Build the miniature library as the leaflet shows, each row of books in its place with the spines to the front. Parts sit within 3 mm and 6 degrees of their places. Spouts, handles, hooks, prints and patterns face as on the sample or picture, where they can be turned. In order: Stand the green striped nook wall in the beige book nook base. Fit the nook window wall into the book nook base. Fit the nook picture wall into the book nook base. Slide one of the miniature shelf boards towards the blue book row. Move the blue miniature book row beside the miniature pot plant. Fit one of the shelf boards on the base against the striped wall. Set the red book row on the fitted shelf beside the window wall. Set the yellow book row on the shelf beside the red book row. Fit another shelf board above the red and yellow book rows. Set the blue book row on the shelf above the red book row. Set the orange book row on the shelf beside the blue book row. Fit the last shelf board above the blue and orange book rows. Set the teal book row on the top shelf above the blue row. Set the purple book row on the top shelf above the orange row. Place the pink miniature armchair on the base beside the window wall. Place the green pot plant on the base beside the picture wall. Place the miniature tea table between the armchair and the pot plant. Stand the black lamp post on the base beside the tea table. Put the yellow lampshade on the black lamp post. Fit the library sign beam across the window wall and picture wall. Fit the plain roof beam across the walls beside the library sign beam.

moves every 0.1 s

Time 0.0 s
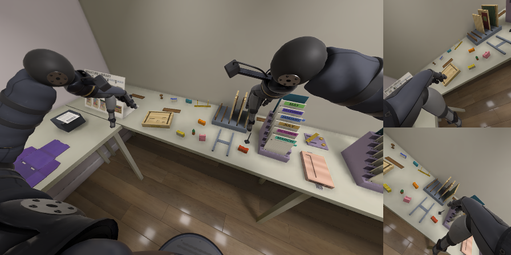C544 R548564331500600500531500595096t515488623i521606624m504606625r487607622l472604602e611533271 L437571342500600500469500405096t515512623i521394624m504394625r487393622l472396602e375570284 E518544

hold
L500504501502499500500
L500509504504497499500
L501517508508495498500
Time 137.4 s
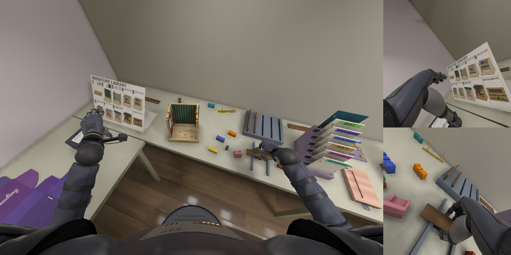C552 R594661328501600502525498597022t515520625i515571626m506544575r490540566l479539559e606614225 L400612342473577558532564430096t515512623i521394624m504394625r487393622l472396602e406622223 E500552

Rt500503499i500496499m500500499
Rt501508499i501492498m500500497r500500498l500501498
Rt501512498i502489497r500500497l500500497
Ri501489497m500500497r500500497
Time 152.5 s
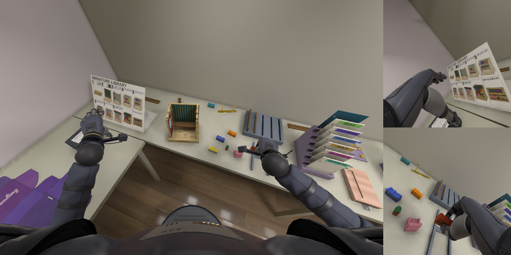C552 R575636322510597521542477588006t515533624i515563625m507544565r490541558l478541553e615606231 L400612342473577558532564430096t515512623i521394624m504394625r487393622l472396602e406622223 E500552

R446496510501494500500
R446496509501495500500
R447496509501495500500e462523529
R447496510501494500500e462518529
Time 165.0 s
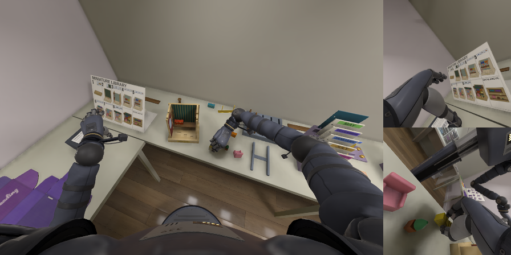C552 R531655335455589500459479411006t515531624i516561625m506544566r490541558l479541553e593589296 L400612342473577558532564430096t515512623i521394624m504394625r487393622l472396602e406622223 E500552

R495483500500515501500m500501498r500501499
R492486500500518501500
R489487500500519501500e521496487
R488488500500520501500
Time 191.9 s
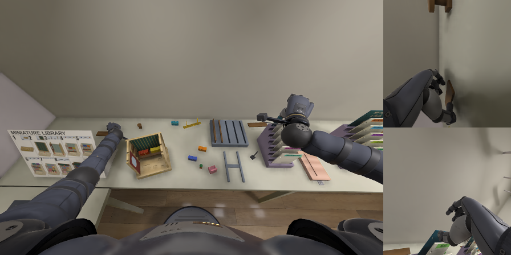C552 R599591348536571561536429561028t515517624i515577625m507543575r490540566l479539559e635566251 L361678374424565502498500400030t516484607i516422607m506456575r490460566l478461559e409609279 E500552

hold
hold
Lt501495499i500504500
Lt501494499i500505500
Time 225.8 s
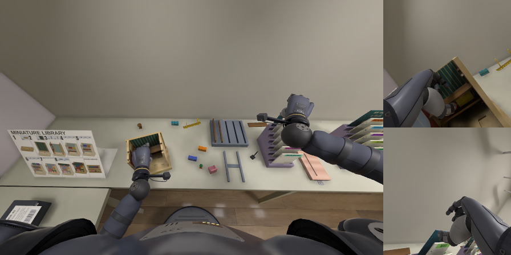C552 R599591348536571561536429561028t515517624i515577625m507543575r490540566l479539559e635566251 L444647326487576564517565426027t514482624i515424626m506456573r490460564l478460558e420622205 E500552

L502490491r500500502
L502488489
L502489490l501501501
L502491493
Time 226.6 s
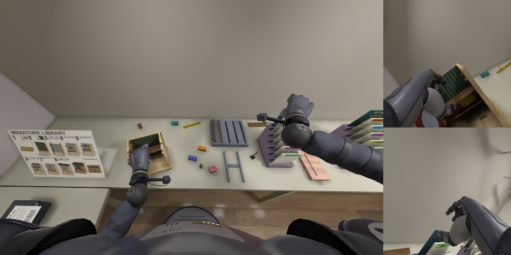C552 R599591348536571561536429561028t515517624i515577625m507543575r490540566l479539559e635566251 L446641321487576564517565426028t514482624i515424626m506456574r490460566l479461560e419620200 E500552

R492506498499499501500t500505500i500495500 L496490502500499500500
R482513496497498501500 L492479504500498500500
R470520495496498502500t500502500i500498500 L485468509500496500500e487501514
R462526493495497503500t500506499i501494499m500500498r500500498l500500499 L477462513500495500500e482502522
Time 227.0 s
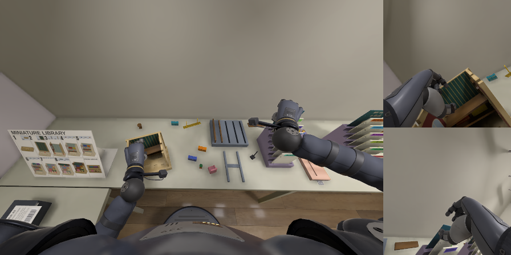C552 R590598346532574559536433565022t515521624i515573625m507543575r490540566l479539559e633571255 L441630324485576563520565427028t514482624i515424626m506456574r490460566l479461560e416621203 E500552

R457530492494496503500t500501500i500497500m499500500r499500500l501500500 L469462517499494500500e479502527
R456531492493496503500t500505499i501494499m500500498r500500499l500500499 L463467520499494501500e478501529
R456531491493496503500t499499500i499502500m500500501r500500501l500500501 L458475523500494501500e476497528
R456532491493496503500 L455482524500494501500e475494526
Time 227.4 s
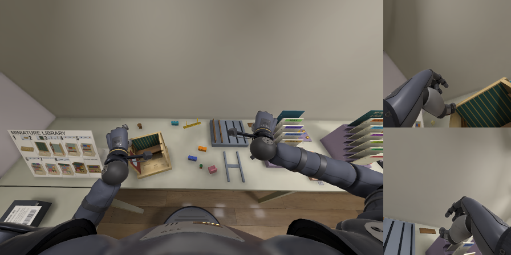C552 R571612342525581553535441573017t515524624i515569625m506543574r490540565l478539559e625584262 L425618333479576561526564428028t514482624i515424626m506456574r490460566l479461560e407620215 E500552

R456531491493496503500 L452485523500494501500e475491522
R456531491493496503500 L452487520500494500500e476490518
R456531492494496503500 L457489515500495500500e479489513
R456531492493496503500 L466490510500496500500
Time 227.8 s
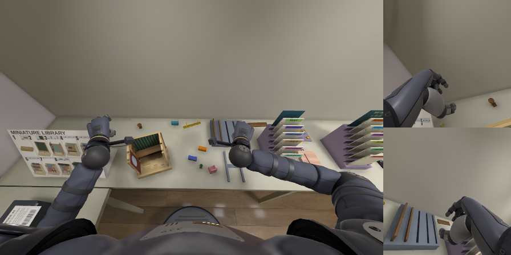C552 R552625338519587546532450580020t515523624i515571625m506543574r490540566l478539560e613597269 L405612340474577559531564430028t514482624i515424626m506456574r490460566l479461560e396616223 E500552

R457532491493496503500e469524511 L477493506
R457532491493496503500e468522509 L488496503500499501500
R456531491493496503500e467521508 L495499501
R456531491493496503500e466520506 L499499500
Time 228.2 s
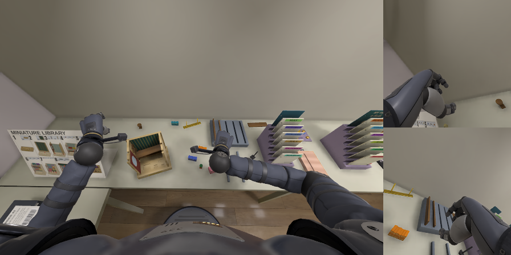C552 R532639334513592537530461587020t515523624i515571625m506543574r490540566l478539560e599607273 L400611342473577558532564430028t514482624i515424626m506456574r490460566l479461560e393614224 E500552

R456532491493496503500e466519504
R456532492493496502500e465517503
R456531492493496502500e465516503
R457530492493496502500e466514501
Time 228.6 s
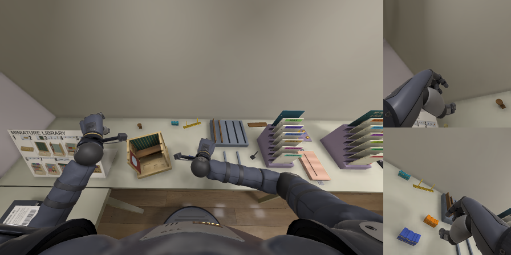C552 R513653330508596528525471592020t515523624i515571625m506543574r490540566l478539560e584615275 L400611342473577558532564430028t514482624i515424626m506456574r490460566l479461560e393614224 E500552

R463526492494497502500e470511500
R470521494495497502500e476507500
R480514496
R490507498498499501500
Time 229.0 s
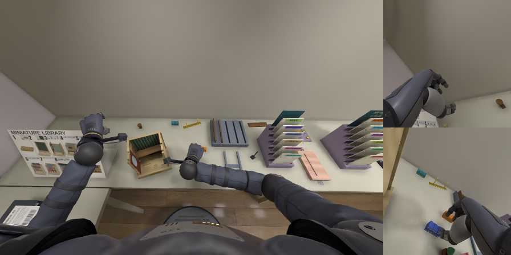C552 R502661328506597523523477594020t515523624i515571625m506543574r490540566l478539560e573619275 L400611342473577558532564430028t514482624i515424626m506456574r490460566l479461560e393614224 E500552

R497503499
hold
hold
hold
R500506500
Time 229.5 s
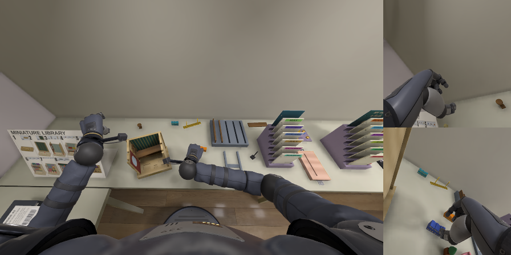C552 R501662328505597522523478595020t515523624i515571625m506543574r490540566l478539560e572619275 L400611342473577558532564430028t514482624i515424626m506456574r490460566l479461560e393614224 E500552

R501513500
R501519499
R500520500501500500500
R500518500
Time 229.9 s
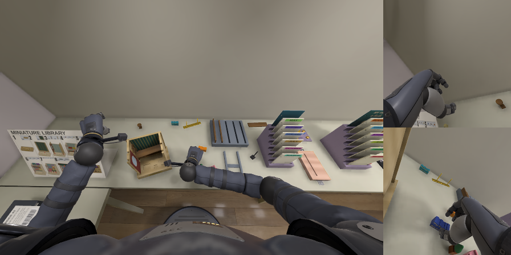C552 R501669328505597522523477595020t515523624i515571625m506543574r490540566l478539560e571620273 L400611342473577558532564430028t514482624i515424626m506456574r490460566l479461560e393614224 E500552

R500514500e499500500
R500508500
L500500500
hold
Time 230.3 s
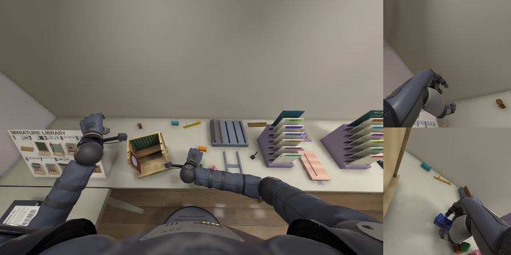C552 R501673328505597522523477595020t515523624i515571625m506543574r490540566l478539560e571620273 L400611342473577558532564430028t514482624i515424626m506456574r490460566l479461560e393614224 E500552

Rt500503500i500497500
Rt500504500i500496500
hold
Rt500503500i500496500
Rt500503500i500496500
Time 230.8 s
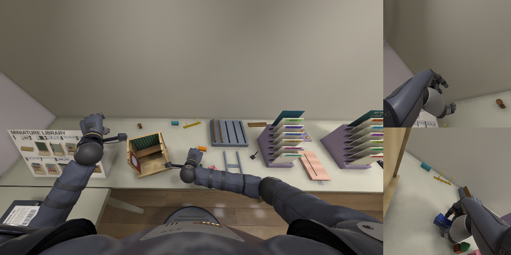C552 R501673328505597522523477595014t515527624i515567625m506543574r490540566l478539560e571620273 L400611342473577558532564430028t514482624i515424626m506456574r490460566l479461560e393614224 E500552

Ri500496500
Rt500503500i500496500
Rt500503500i500496500
Rt500503500i500496500
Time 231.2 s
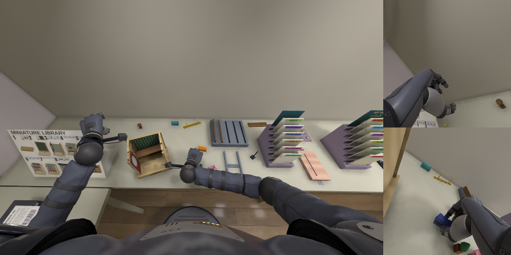C552 R501673328505597522523477595008t515530624i515563625m506543574r490540566l478539560e571620273 L400611342473577558532564430028t514482624i515424626m506456574r490460566l479461560e393614224 E500552

Rt500499500i500499500
Rt501503499i501496499m500500499r500500499l500500499
Rt501506499i501493498m500500497r500500497l501500497
Ri501494498
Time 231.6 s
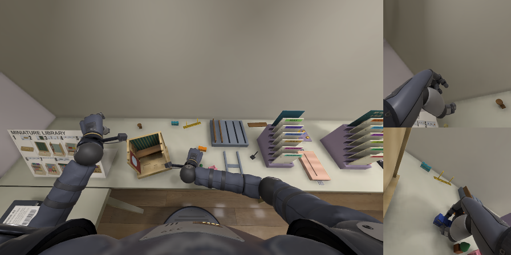C552 R501673328505597522523477595007t515530624i516561625m506543573r490540565l479539559e571620273 L400611342473577558532564430028t514482624i515424626m506456574r490460566l479461560e393614224 E500552

Rt500507498i501494498m500500497r500500497l501501497
Rt500507498m500500497r500500497l501500498
Rm500500497r500500497l500500498
Rm500500497r500500497l500500498
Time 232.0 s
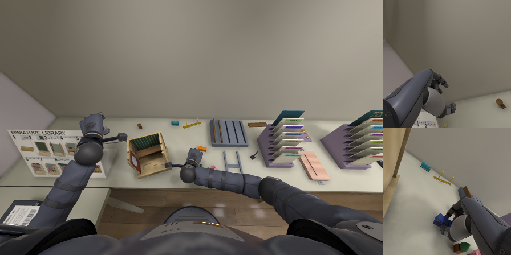C552 R501673328505597522523477595006t515531624i516561625m507544569r490540561l479539555e571620273 L400611342473577558532564430028t514482624i515424626m506456574r490460566l479461560e393614224 E500552

R500498499 L500499500
R500490499m500500497r500501498l500501498 L500492503501499500500
R501479498500499500500 L500482506502498501500
R502466492501496500500 L501472511503496502500
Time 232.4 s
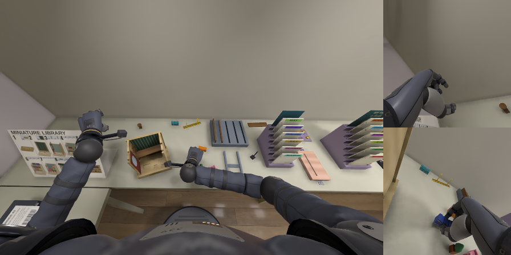C552 R502667327505597523521477595006t515531624i516561625m507544566r490541558l479540553e572620273 L400606343471575559533566432028t514482624i515424626m506456574r490460566l479461560e393614227 E500552

R504457484501494500500t501507499m500501498r499501499l500501499e517493504 L501465513504495502500
R506453477501492500500e520492504 L501466512504496502500
R508453472502490500500e521492503 L501473510503497502500
R509454469502489499500e521492502 L501482506502498501500
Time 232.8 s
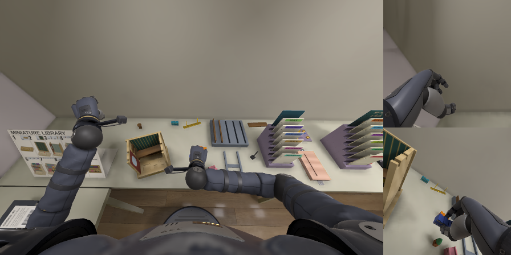C552 R504646316501597526509474596007t515531624i516561625m507545564r490542558l478541552e580617274 L400592349465571561535570438028t514482624i515424626m506456574r490460566l479461560e394615239 E500552

R509456469502490499500e517492501 L500490503
R508462472501492500500e512494501 L500495501
R506470478501494500500e507496502
R504481486500496500500 L500500500
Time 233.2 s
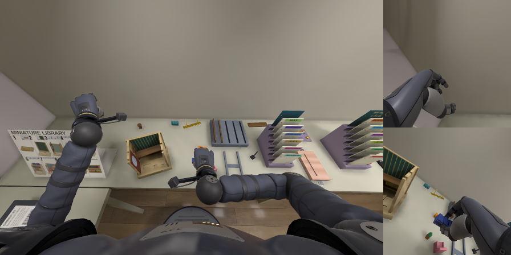C552 R507631306498596528498472596007t515531624i516561625m507545564r490542558l478541552e586614275 L400591349465571561535570438028t514482624i515424626m506456574r490460566l479461560e394615242 E500552

R502490493500498500500
R501496497 L500501500500499500500
hold
hold
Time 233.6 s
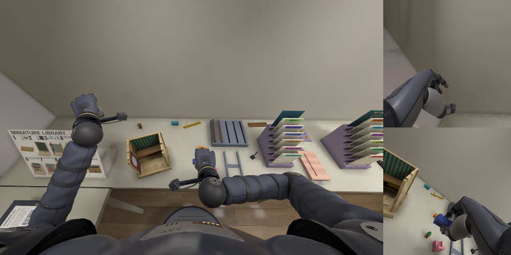C552 R507630305498596528497472596007t515531624i516561625m507545564r490542558l478541552e586614275 L400591349465571561536570439028t514482624i515424626m506456574r490460566l479461560e394615242 E500552

hold
B500500504
B500500516
B500500534
R498500500 L498500499 B500500550
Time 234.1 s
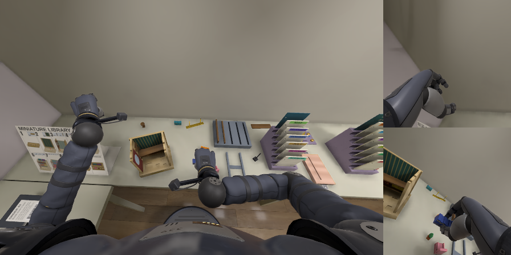C552 R507630305498596528497472596007t515531624i516561625m507545564r490542558l478541552e586614275 L400591349464571561535570439028t514482624i515424626m506456574r490460566l479461560e394615242 E500552

B500500561
L498500499 B500500566
B500500566
B501500561
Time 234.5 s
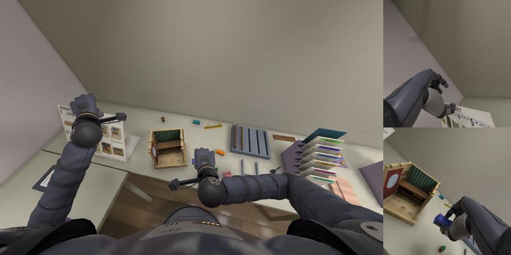C552 R507630305498596528497472596007t515531624i516561625m507545564r490542558l478541552e586614275 L400591349465571561536570439028t514482624i515424626m506456574r490460566l479461560e394615242 E500552

B501500551
B501500536
B501500519
L502499500
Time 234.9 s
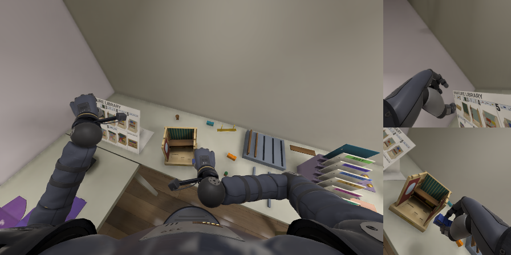C552 R507630305498596528497472596007t515531624i516561625m507545564r490542558l478541552e586614275 L400591349465571561536570439028t514482624i515424626m506456574r490460566l479461560e394615242 E500552

R502500500t502507498i500495499r500501500 L503499501
hold
hold
hold
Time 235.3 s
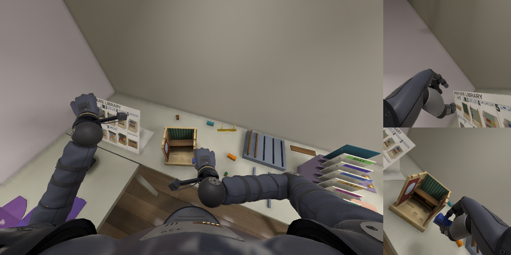C552 R507630305498596528497472596007t516532624i515562625m507545564r490542558l478541552e586614275 L400591349465571561535570439028t514482624i515424626m506456574r490460566l479461560e394615242 E500552

R498500500
R493502503
R485504507
R475506513
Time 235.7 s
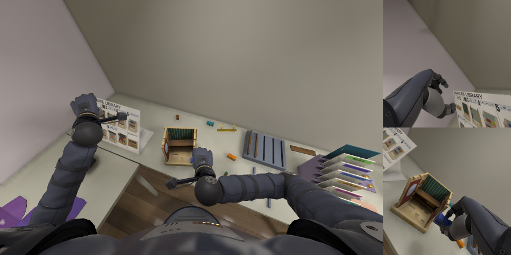C552 R504631306498596528497472596007t516532624i515562625m507545564r490542558l478541552e583615276 L400591349465571561535570439028t514482624i515424626m506456574r490460566l479461560e394615242 E500552

R466507518
R462507524t499506498i501493498e465501515
R462508527e466497516
R466510531499499500500
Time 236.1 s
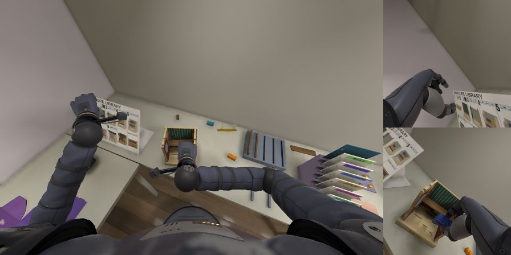C552 R489634316499596528497472596007t516531624i515562625m507545564r490542558l478541552e569615281 L400591349465571561536570439028t514482624i515424626m506456574r490460566l479461560e394615242 E500552

R470512532
R478511528500500500500
R484509521
R491505513
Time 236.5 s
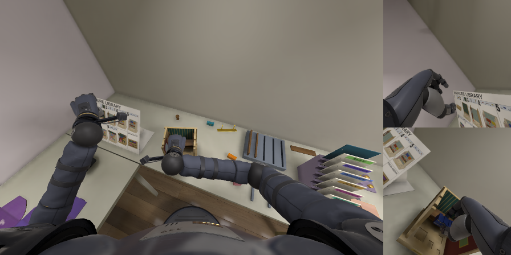C552 R478639328499596526497474596007t515531624i515561625m507545564r490542558l478541552e559614284 L400591349465571561536570439028t514482624i515424626m506456574r490460566l479461560e394615242 E500552

R496503507
R499501503
R500500501
hold
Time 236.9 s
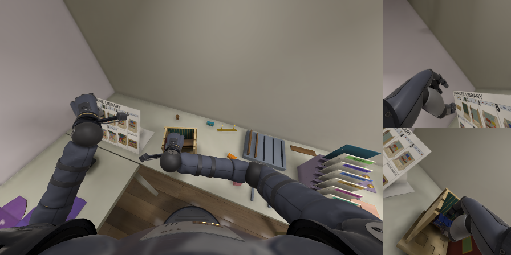C552 R477640330499596527497473596007t515531624i515561625m507545564r490542558l478541552e558614285 L400591349465571561536570439028t514482624i515424626m506456574r490460566l479461560e394615242 E500552

R500500500
R500500501
R501503509
R501505517501500500500
R501508522e501494507
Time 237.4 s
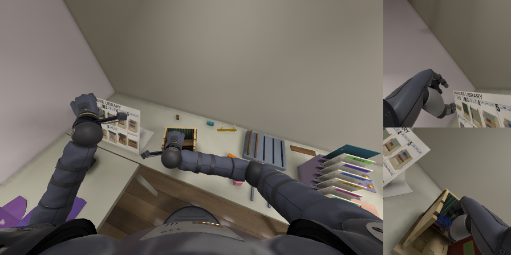C552 R477641335499596528497472596007t515531624i515561625m507545564r490542558l478541552e558613286 L400591349465571561536570439028t514482624i515424626m506456574r490460566l479461560e394615242 E500552

R501509522501501500500
R501509516
R500508507501500501500
hold
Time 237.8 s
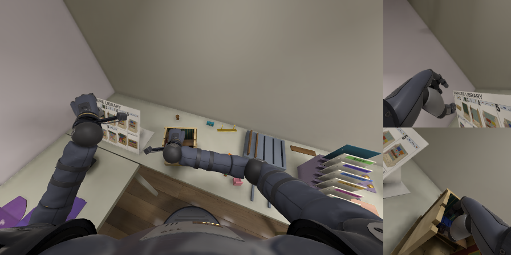C552 R477645340499596529497471596007t515531624i515562625m507545564r490542558l478541552e558612287 L400591349465571561536570439028t514482624i515424626m506456574r490460566l479461560e394615242 E500552

R501502500
R501500500
hold
Rt501505499i501495499
